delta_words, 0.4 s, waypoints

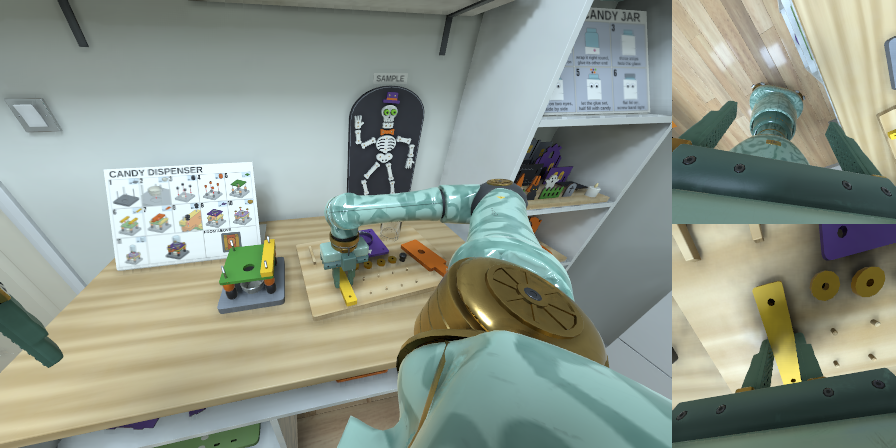R 20 444 427, 1 100 -1, 96 0 28, 27. L -279 191 53, 0 100 0, 51 0 86, 110. Base. Head -60 32. Camera 476, 0 53 85, 100 0 0

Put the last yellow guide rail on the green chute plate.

R left 10 up 58 away 2 close 8 L right 0 B500500500
